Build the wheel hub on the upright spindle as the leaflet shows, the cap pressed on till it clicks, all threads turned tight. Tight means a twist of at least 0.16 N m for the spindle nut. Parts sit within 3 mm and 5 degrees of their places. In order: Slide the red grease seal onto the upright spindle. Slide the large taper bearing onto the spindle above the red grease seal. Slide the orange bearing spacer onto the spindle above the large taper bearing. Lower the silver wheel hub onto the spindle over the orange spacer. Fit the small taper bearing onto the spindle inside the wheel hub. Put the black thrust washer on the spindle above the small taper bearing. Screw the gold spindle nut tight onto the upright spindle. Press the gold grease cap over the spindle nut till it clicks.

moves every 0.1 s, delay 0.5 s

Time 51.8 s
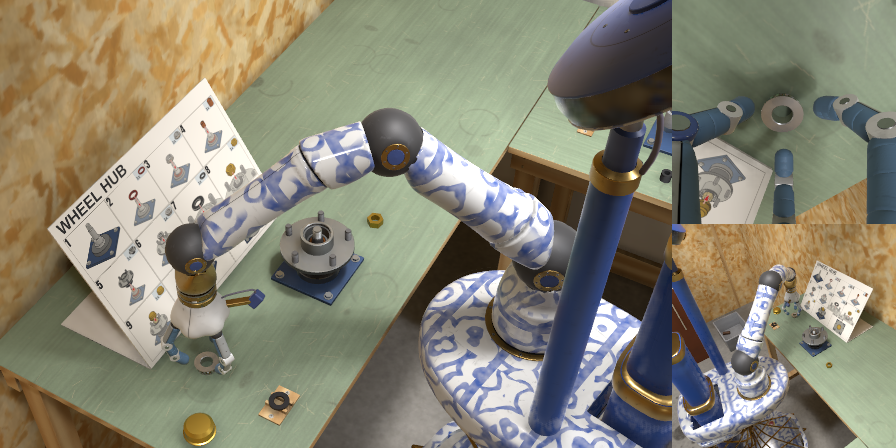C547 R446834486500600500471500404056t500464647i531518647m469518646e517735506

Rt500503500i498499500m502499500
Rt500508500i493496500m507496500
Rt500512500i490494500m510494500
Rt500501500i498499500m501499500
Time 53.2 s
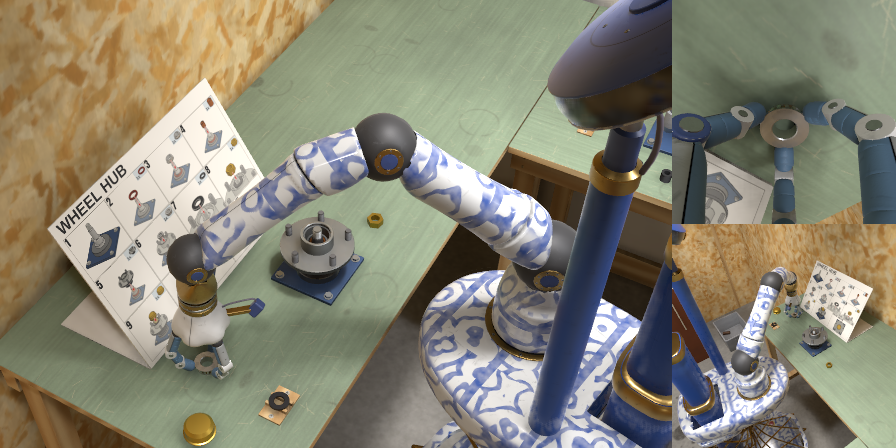C547 R445838486500600500471500404037t500474646i523513646m477513646e515738506

R519465525499499516500
R526465533501498518500
R530469536503498518500
R532474538504499514500
R533477539504499509500
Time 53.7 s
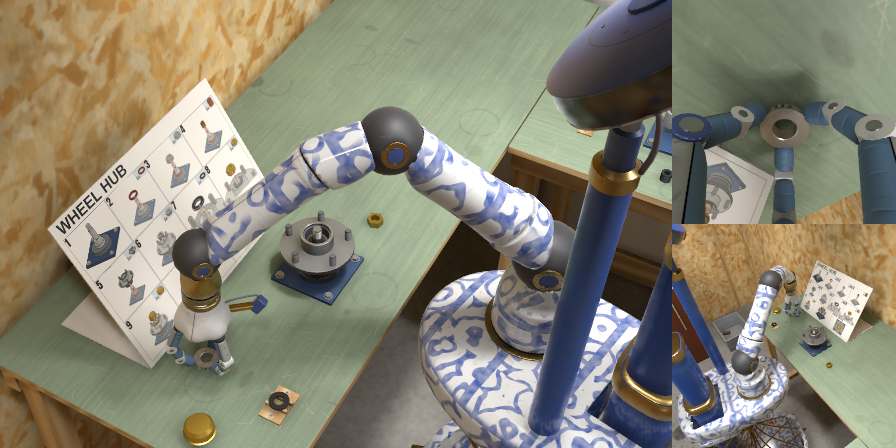C547 R446834487495600500472498404037t500474646i523513646m477513646e518733506

R533478539503499497500
R533480539503499486500
R532482538501498481500
R533483538499498481500
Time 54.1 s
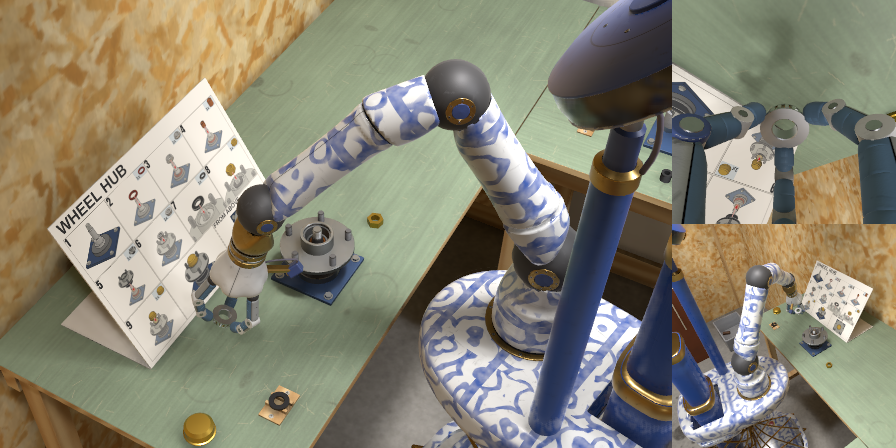C547 R455820500469595500476492403037t500474646i523513646m477513646e542716510

R535486539498498482500
R536491538498498484500
R530501530498498488500
R522509521498498492500
